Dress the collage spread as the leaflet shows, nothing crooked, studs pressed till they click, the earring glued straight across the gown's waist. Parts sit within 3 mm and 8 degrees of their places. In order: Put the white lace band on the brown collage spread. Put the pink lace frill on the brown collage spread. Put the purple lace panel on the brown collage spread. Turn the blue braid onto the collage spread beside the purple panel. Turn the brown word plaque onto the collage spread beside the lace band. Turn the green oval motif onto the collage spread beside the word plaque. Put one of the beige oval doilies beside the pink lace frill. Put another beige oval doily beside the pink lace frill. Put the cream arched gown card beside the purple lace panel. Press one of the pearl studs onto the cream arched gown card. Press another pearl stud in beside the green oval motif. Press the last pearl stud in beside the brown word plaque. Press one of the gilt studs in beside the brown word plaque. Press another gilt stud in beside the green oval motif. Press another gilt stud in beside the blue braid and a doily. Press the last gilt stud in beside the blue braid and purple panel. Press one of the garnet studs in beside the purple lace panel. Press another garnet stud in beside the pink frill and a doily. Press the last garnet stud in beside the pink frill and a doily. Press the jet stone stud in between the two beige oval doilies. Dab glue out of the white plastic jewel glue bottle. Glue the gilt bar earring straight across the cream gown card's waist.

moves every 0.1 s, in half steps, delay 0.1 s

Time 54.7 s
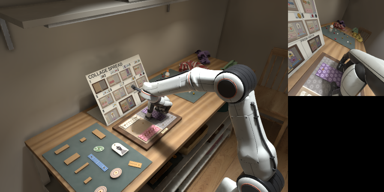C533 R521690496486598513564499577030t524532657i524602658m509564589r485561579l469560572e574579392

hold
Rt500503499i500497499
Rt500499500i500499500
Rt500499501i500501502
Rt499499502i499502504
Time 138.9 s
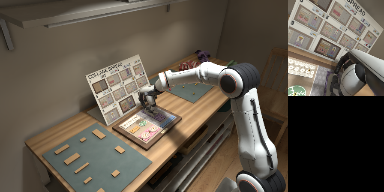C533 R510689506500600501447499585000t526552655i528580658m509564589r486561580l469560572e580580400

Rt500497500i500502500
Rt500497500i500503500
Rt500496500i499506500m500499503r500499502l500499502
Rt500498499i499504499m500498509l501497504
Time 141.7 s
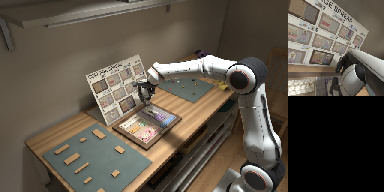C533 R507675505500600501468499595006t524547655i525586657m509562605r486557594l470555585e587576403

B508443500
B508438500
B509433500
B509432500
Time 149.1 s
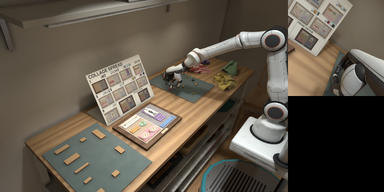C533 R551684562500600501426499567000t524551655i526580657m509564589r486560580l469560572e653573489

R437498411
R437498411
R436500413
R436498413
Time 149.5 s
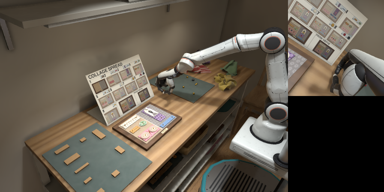C533 R537684543500600501426500567000t524551655i526580657m509564589r486560580l469560572e648573485

R438498412
R437498411
R437498414
R437498414
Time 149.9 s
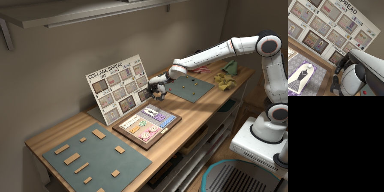C533 R524684526500600501426500567000t524551655i526580657m509564589r486560580l469560572e641576481

R437498414
R437498414
R438498412
R441496416
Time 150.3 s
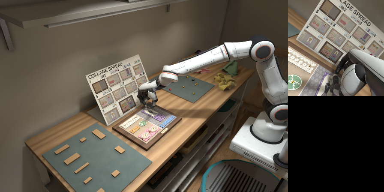C533 R508684505500600500426500567000t524551655i526580657m509564589r486560580l469560572e631581476

R445498424
R460506444
R476514464
R490510483
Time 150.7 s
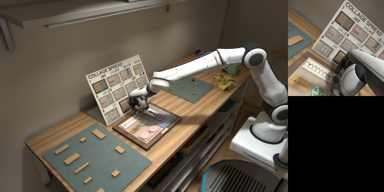C533 R497685489500600500426500567000t524551655i526580657m509564589r486560580l469560572e622587471

hold
R502496501
hold
R502498501499500502500
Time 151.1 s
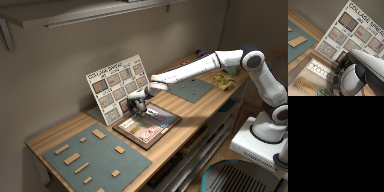C533 R495686486500600500426500567000t524551655i526580657m509564589r486560580l469560572e621588470

R503500502
R505502503
R504504501
R503506499
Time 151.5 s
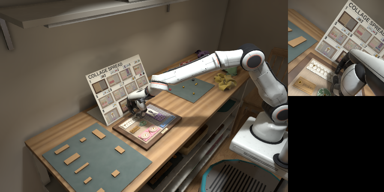C533 R495687487499600500426500567000t524551655i526580657m509564589r486560580l469560572e621588470

R503506499
R502504501
R502500501
hold
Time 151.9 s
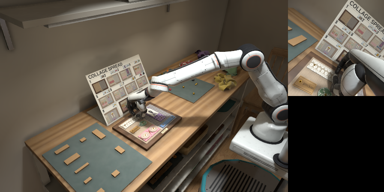C533 R495689487499600500426500567000t524551655i526580657m509564589r486560580l469560572e620588470

hold
R503498499t503511495i502490495m500500501r499501500
R503502499t503518491i503484491l501499501
R503506499t504521489i504481489l501499500
R503510499i504480488
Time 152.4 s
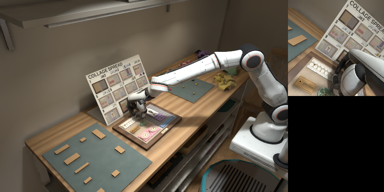C533 R495689487499600500426500567000t524552655i526580657m509564590r485561580l469560573e620588470

R503514499t504520490i504482490m500500499r500501499l500500499
R503518499t504522489i504480488
R503520499t504521489
hold
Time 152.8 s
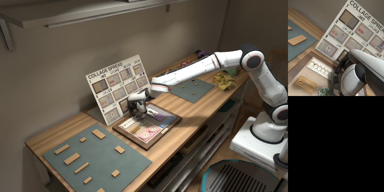C533 R495690487499600500426499567000t524552654i526580657m509564589r485561579l469559572e620588470

R501510498t503521489
R501502498
R501496498
R501494498
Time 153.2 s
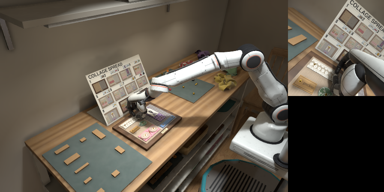C533 R495690487499600500426499567000t524552654i527580657m509564589r486561579l468559572e620589470

R501492498
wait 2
Rt502511495i502489494
Rt500500499i500499500
Rt500499500i500501500
Rt500498500i500502500
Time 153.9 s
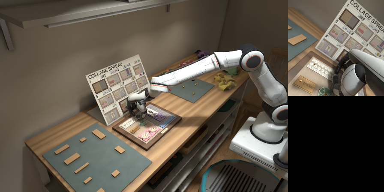C533 R495689487499600500426500567000t524552655i527580658m509564589r486561579l468559572e620588470

Rt500497500i500503499
Rt500495500i499506500m500499504r500499502l500499502
Rt500497500m500498509r500500505l502496504
R503498502i499503500m500497511r500498505l501499506
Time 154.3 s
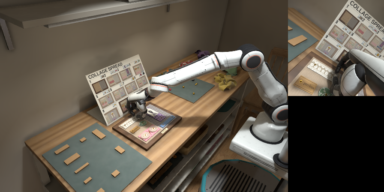C533 R495689487499600500426500567005t524548655i526585657m509563591r486561580l468559573e620588470

Rm500499510r500497509l501499504
Rm499500507r500497507l501499508
R505486503m499501505r500501505
R509466508r500500503l501499505
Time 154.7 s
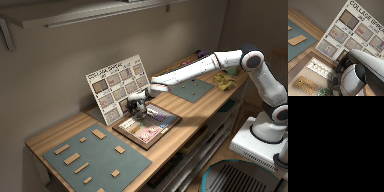C533 R495689487499600500426500567006t524547655i526586657m509561602r486558589l469556579e620588470

R523460527r500500503
R542472555r500499502l500500501
R557488577r500499502
R563494586
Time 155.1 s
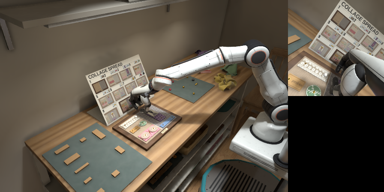C533 R500683493499600500426499567006t524547655i526587657m508562605r486558593l470555584e626584472

R566498588
R564498587
R564498587
R566498588m500500501
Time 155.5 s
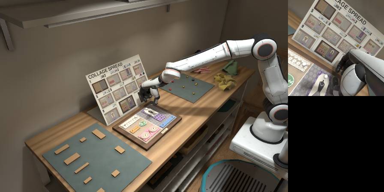C533 R513683512499600499426499567006t524547655i526587657m508562605r486557594l469555584e636578478

R565498585
R564498587
R563498586
R566498588
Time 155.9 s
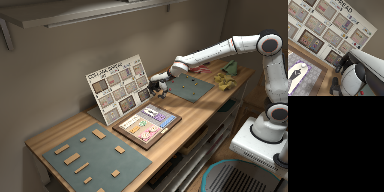C533 R528683534499600499426500567006t524547655i526587657m508562605r486557594l469555584e644575483

R566498588
R566500588
R564498587
R565498585
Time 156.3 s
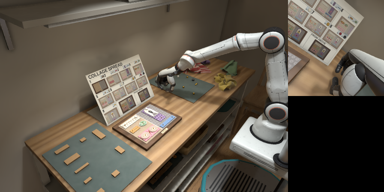C533 R540683550499600499426500567006t524547655i526587657m508562605r486557594l469555584e650573487

R565498585
R566500588
R564500587
R564498587
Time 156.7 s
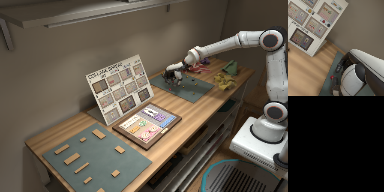C533 R555683572499600499426500567006t524547655i526587657m508562605r486557594l469555584e653573492

R564498587
R566498588
R565500585
R564498584
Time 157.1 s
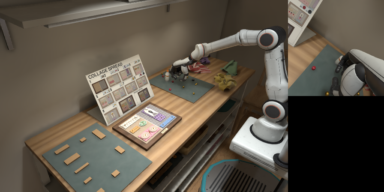C533 R567683589499600499426500567006t524547655i526587657m508562605r486557594l469555584e655575499

R560498589
R554500592
R529502590
R492504584
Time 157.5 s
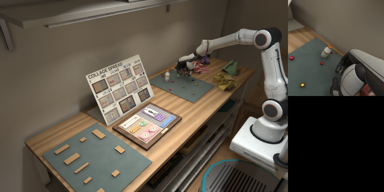C533 R581683611499600499426500567006t524547655i526587657m508562605r486557594l469555584e656579509

R468508565
R466512542
R475508522
R487502505
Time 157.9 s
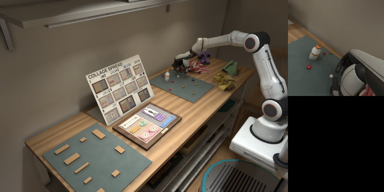C533 R575686624500600498426501567006t524547655i526587657m508562605r486557594l469555584e651587520

hold
hold
hold
hold
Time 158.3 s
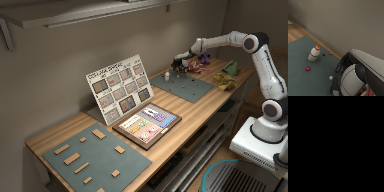C533 R574686624499600500426500567006t524547655i526587657m508562605r486557594l469555584e650588521

hold
R499498497
hold
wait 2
R500514500
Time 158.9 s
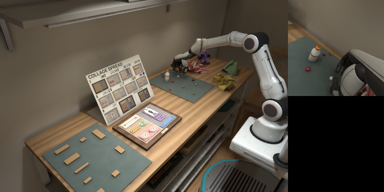C533 R574686624499600500426500567006t524547655i526587657m508562605r486557594l469555584e650588521

R498528499
R499534497
R501526498
R501522498
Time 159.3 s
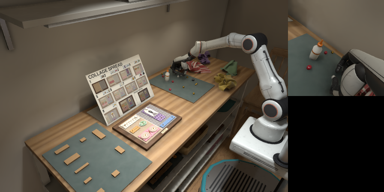C533 R574692624499600500426500567006t524547655i526587657m508562605r486557594l469555584e649590522

R501514498
R501506498
hold
hold
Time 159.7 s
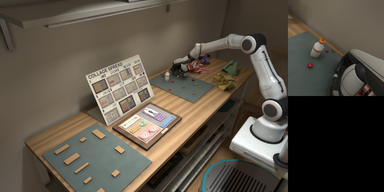C533 R574695624499600500426500567006t524547655i526587657m508562605r486557594l469555584e649591523

hold
Rt500505500i500494500
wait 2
Rt500499500i500499499
Rt501501498i501496497m500500499r500500499l501500499
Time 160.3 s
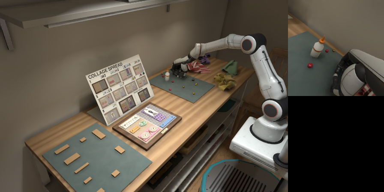C533 R574695624499600500426500567000t524551655i526583658m509562605r486557594l469555584e649591523

Rt501505497i501493496m500500496r500500496l501501496
Rt501508496i501491496m500500495
Ri501493497m500500495r500500496l501501496
Rt501509496i501493497m500500495r500500496l501501496
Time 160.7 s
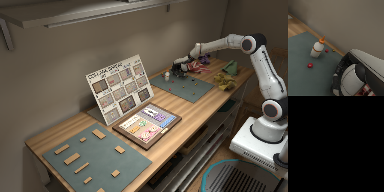C533 R574695624499600500426500567000t524551654i526580656m509562602r486557591l470556581e649591523

Rt501506498i501495499m500500496r500500496
Rt501504499i500497500m500500496r500501496l500501497
Ri500497499m500500496r500501496l500501497
Rm500500496r500501496l500501497
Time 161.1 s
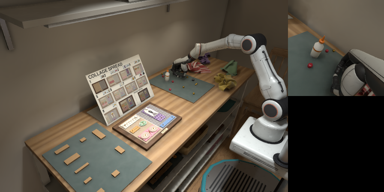C533 R574695624499600500426500567000t524551654i526580657m509562597r486557586l470557578e649591523

R502486497m500501496l500501497
R505464496r499502498
R518448483
R540450462t501504498m500501499r499502498
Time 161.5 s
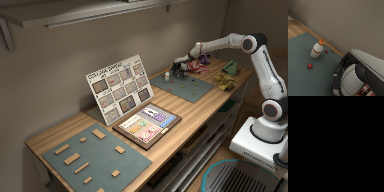C533 R574692624499600500426499567000t524551655i526580657m509563591r486558582l469559574e650589522

R538464436
R513482412m500501499r500501498
R482496401t501505497i501496497r500501499l500501499
R457500403t501506497i501495497m500500499
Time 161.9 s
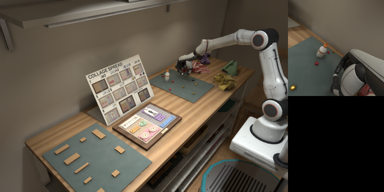C533 R580684612498600501426498567000t524551655i526580657m509564590r486560581l469559573e656580510

R442500408t501507497i501494497m500500499r500501499
R436500409t501508496i501493497
R436498409t502509496
R438498410i502492496
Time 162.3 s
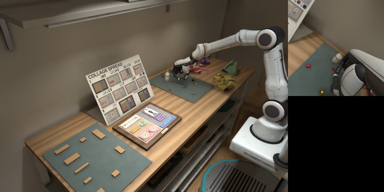C533 R568684591499600500426499567000t524551654i526580656m509564589r486561580l469560572e655575500

R437498411
R436498409
R437498411
R438498413
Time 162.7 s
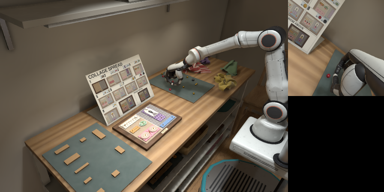C533 R554684572500600500426499567000t524551654i527580656m509564589r486561580l469560572e653574493

R438498410
R438496410
R440498411
R438500412
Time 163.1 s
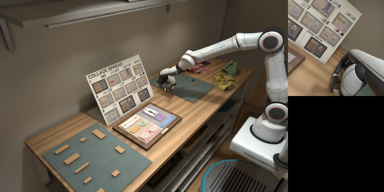C533 R541684552500600500426499567000t524551654i527580656m509564589r486561580l469560572e649574488

R437498411
R438498412
R440498411
R440498411499498502500
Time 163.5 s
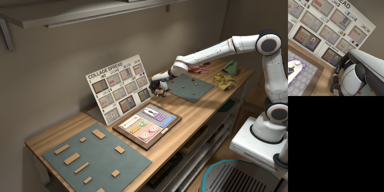C533 R527684533500600500426500567000t524551654i527580656m509564589r486561580l469560572e643575483

R440498414
R437498414
R438496413
R438498412
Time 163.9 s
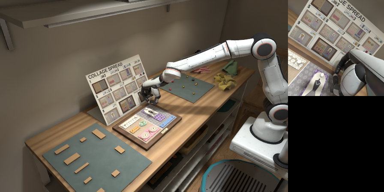C533 R513684514500600500426500567000t524551654i527580656m509564589r486561580l469560572e635579479

R440498414
R440498414
R438496413
R438498413
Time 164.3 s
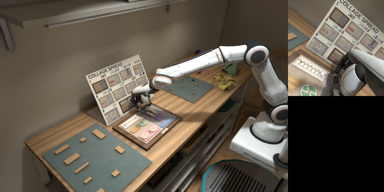C533 R501684497500600500426500567000t524551654i527580656m509564589r486561580l469560572e625585473

R441498416
R444498419
R456502434
R469512453
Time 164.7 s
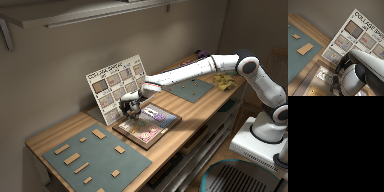C533 R485684476500600500426500567000t524551654i527580656m509564589r486561580l469560572e614595466

R484512477
R494506491
Ri500493497
Rt502506498i500496499
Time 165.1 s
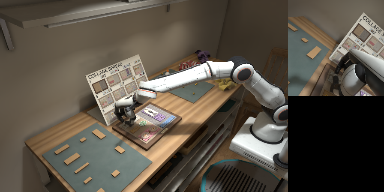C533 R481686469500600500426500567000t524551654i527580656m509564589r486561580l469560572e609600463

Rt502505498i500497499
hold
Rt501504498m500500501
R505496503l501499501
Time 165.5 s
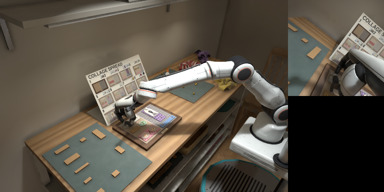C533 R480686469499600500425500567000t525551655i526580657m509564589r486561580l469560572e610600463

hold
hold
hold
R503502499
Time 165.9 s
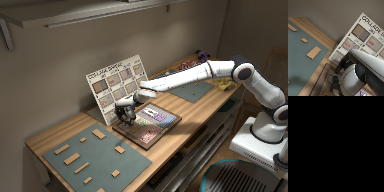C533 R481686469499600500425500567000t525551655i526580657m509564590r486561580l469559573e610599463

R503506499
R503508499
R503506499
R503504499
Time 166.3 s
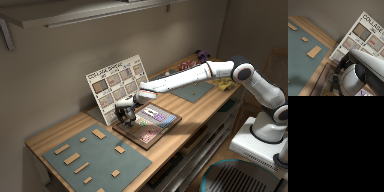C533 R481688469499600500425500567000t525551655i526580657m509564590r486561580l469559573e610600463

R503502499
R503502502
hold
R503498499
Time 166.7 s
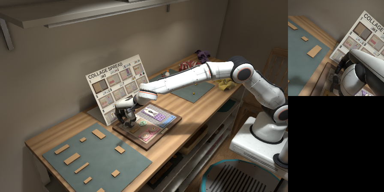C533 R481689469499600500425500567000t525551654i526580657m509564590r486561580l469559573e610600463

hold
hold
hold
R503498499t501507497i501494498m500500501r500500501
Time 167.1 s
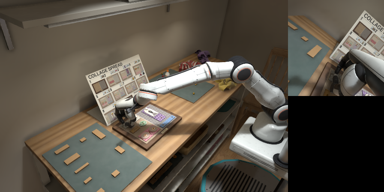C533 R481689469499600500425500567000t525552654i526580657m509564590r486561580l469559573e610600463

R503502499t501509496i501491496
R503506499m500500499
R502510501t502510495i502490495r499500499l500500499
R504514501t502511495i502489495
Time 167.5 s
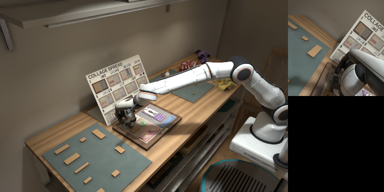C533 R481690469499600500425500567000t524552654i526580657m509564591r486561581l469559573e609600463

R504518501t502513494i502488494l500501499
R503520499t503515493i503486493r500501499
R503518499t503517492i503484492
R503510499t503520491i503482490
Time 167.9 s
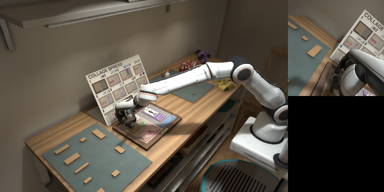C533 R481690469498600500425499567000t524551654i526580657m509564589r485561580l468560572e609600463

R503502499t503521490i504479488
R503496499
R503492499501500498500
hold
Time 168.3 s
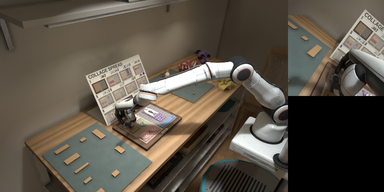C533 R481690469499600500426500567000t524552655i526580657m509564589r486561579l468560572e609600463

Rt503519490i504481488
Rt503521489i504479487
hold
Rt503516492i504484491
